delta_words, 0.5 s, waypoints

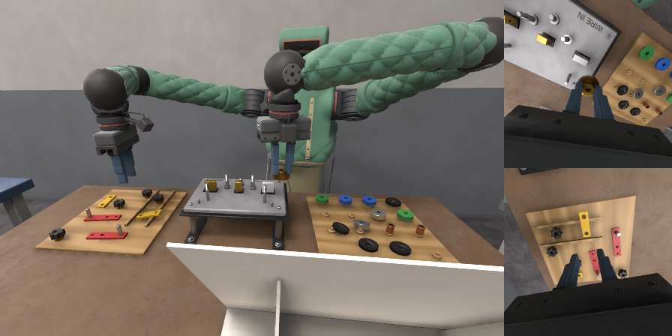R -323 246 558, 1 100 0, 0 0 -100, 32. L 68 218 521, 0 100 0, 98 0 17, 21. Camera 376, 0 38 92, 100 1 0

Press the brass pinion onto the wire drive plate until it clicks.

R left 87 down 62 near 3 ccw 2 L left 98 down 5 away 73 tipaway 0 close 21
